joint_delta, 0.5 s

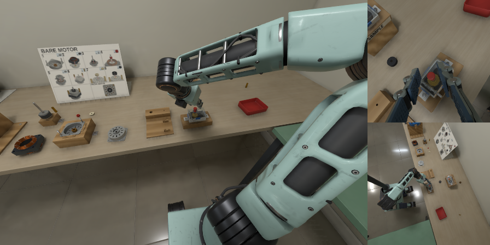R joints -112 -28 -74 127 -73 71 -73, 476 15 127, 53 -38 -76, -58 -81 0, 36. Torso joints 144. Base. Camera 0 125 502, 69 -9 -72, -12 -99 0

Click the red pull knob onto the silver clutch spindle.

R551484634448558601448570 B500500500
